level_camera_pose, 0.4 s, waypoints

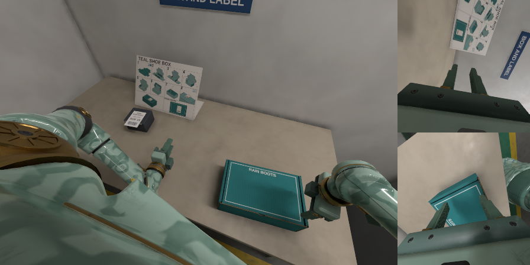R 346 529 152, 6 99 9, -51 10 -86, 72. L -124 556 400, 23 15 96, 4 -99 15, 30. Base. Head 35 50. Camera 1473, 0 77 64, 100 0 0
R587632288506599509449510414072 L469639350523515596504401515030 B500500500 E500500

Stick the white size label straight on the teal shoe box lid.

L436644364522515596504401515030
